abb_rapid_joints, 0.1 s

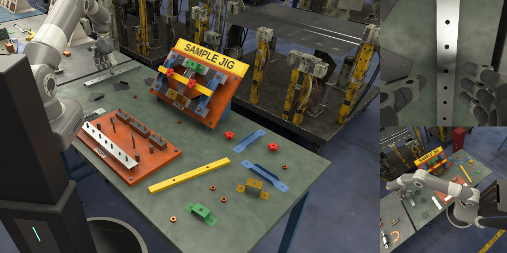R joints 2 63 11 58 -29 70 -61, 780 54 67, 1 3 -100, 65 76 2, 59, tips 0 -42 175, 30 40 178, 0 40 178, -30 41 178. Torso joints 839. Base. Camera -686 -563 812, 80 8 -60, 11 -99 1
MoveAbsJ [1.5,62.7,10.7,58.2,-28.5,69.8,-60.8], vmax, fine, tool0;
g_MoveTo 58.9;
Set_thumb [0.0,-41.9,175.4];
Set_index [30.3,40.5,178.0];
Set_middle [0.0,40.3,178.0];
Set_ring [-30.3,40.6,177.9];
Set_torso [839.1];
Set_base [0.0,0.0,0.0];

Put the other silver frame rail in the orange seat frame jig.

MoveAbsJ [1.7,66.1,10.8,53.9,-28.9,69.8,-63.0], vmax, fine, tool0;
g_MoveTo 59.4;
Set_thumb [0.0,-41.8,175.5];
Set_index [30.3,40.3,178.0];
Set_middle [0.0,40.1,178.0];
Set_ring [-30.3,40.4,177.9];
Set_base [0.2,0.0,0.0];
